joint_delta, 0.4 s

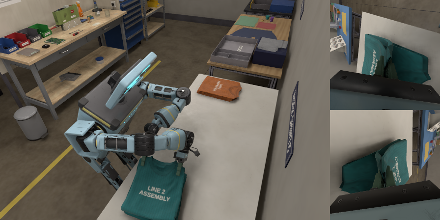R joints 132 -1 -124 79 96 -103 -112, 524 -123 926, 6 -72 -69, 5 -69 72, 8. L joints 118 12 -104 126 49 -40 138, 311 -143 929, 6 -73 -68, -6 67 -74, 8. Torso joints 407. Base. Camera 793 -824 2013, -33 69 -64, 91 40 -3

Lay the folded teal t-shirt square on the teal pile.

R457433465433490477507498 L411561485525362524513499 B500500500
